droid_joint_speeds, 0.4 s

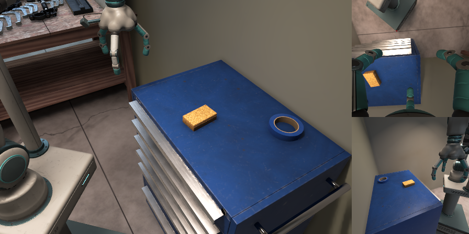R joints -77 0 8 87 0 85 -23, 194 461 1155, -1 0 -100, -16 99 0, 150, tips 0 -87 179, 72 42 179, -72 42 179. Camera 584 -346 1652, -18 72 -67, 97 24 0

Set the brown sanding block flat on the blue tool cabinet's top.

[0.43, 0.14, 0.03, -0.09, -0.02, -0.08, -0.93, 0.31, 0.000, 0.020, 0.003, -0.032, -0.018, 0.000, 0.031, -0.018, 0.000]
